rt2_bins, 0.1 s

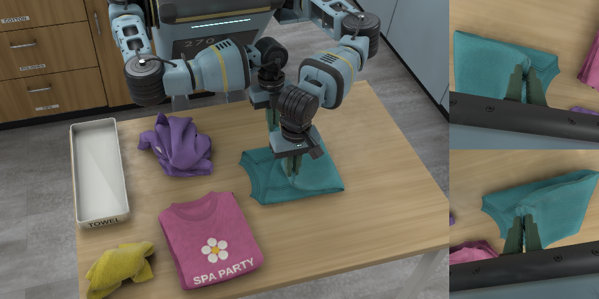R 463 78 886, 26 4 -97, -1 100 4, 6. L 622 75 887, 9 2 -100, -1 -100 -2, 8. Base. Camera 1322 -282 1828, -64 17 -75, 24 97 1

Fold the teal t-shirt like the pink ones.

0 128 124 123 134 127 129 238 128 124 123 134 128 128 237 128 128 128
